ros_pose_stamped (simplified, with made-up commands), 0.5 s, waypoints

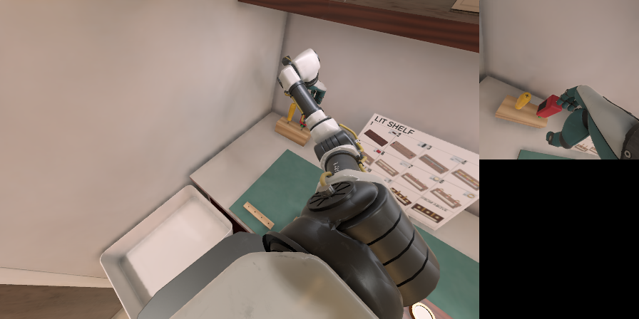R 399 -695 257, -1 1 -100, -3 -100 -1, 59, tips 15 10 124, 21 84 125, 4 85 125, -12 85 122, -27 83 111. Base. Head -38 52. Camera 53 -53 711, 48 -38 -79, -61 -79 0
pose: {position: {x: 0.3985, y: -0.6946, z: 0.2569}, orientation: {x: -1.000, y: 0.016, z: 0.003, w: 0.003}}
gripper: {position: 0.0592}
thumb: {thumb_x: 0.0149, thumb_y: 0.0100, thumb_z: 0.1245}
index: {index_x: 0.0210, index_y: 0.0839, index_z: 0.1253}
middle: {middle_x: 0.0039, middle_y: 0.0845, middle_z: 0.1254}
ring: {ring_x: -0.0125, ring_y: 0.0851, ring_z: 0.1218}
little: {little_x: -0.0267, little_y: 0.0832, little_z: 0.1108}
base: {forward: 0.0000, left: 0.0000, turn_left: 0.000}
head: {pan: -0.662, tilt: 0.907}

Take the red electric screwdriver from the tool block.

pose: {position: {x: 0.4071, y: -0.7464, z: 0.2594}, orientation: {x: -0.993, y: -0.118, z: -0.001, w: 0.001}}
thumb: {thumb_x: 0.0149, thumb_y: 0.0104, thumb_z: 0.1245}
index: {index_x: 0.0210, index_y: 0.0844, index_z: 0.1255}
middle: {middle_x: 0.0039, middle_y: 0.0843, middle_z: 0.1253}
ring: {ring_x: -0.0125, ring_y: 0.0849, ring_z: 0.1217}
little: {little_x: -0.0276, little_y: 0.0868, little_z: 0.1096}
base: {forward: -0.0001, left: 0.0003, turn_left: 0.000}
head: {pan: -0.660, tilt: 0.907}
